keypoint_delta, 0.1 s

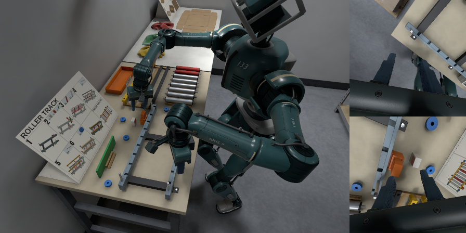R -174 715 792, -18 98 5, -91 -15 -38, 46. L 10 611 404, 0 100 0, -23 0 97, 45. Base. Camera 843, 0 70 71, 100 0 0

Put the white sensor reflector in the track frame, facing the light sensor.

R488500500514502473504502524 L500500500 B500500500
